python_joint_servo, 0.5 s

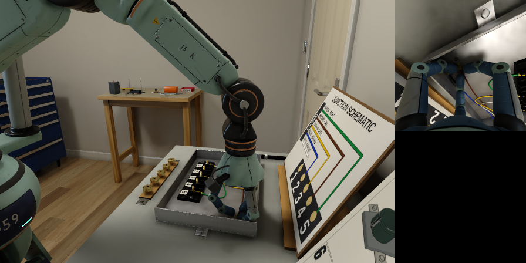R joints -10 49 78 -2 46 -112, 580 110 3, 1 0 -100, -56 83 0, 15, tips 0 -15 133, 14 7 132, -14 8 133. Torso joints 290. Base. Camera 622 -348 343, -26 91 -31, 96 26 -3
arm.servo_j([-0.181, 0.854, 1.353, -0.029, 0.807, -1.962])
arm.gripper.move(0.015)
arm.move_thumb(0.000, -0.015, 0.133)
arm.move_index(0.014, 0.007, 0.132)
arm.move_middle(-0.014, 0.008, 0.133)
torso.move(0.290)
base.move(0.000, 0.000, 0.000)

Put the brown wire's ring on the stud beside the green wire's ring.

arm.servo_j([-0.180, 0.863, 1.352, -0.029, 0.799, -1.963])
arm.gripper.move(0.013)
arm.move_thumb(0.000, -0.013, 0.133)
arm.move_index(0.012, 0.006, 0.132)
arm.move_middle(-0.011, 0.007, 0.133)
